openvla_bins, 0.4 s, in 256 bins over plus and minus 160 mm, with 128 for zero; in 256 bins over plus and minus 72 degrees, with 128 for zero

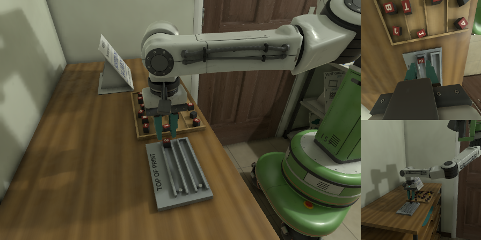R -37 31 542, -1 81 59, 97 -15 21, 26. Base. Camera 412, 0 -81 -59

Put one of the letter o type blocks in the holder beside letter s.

110 95 159 128 115 119 71 128 128 128
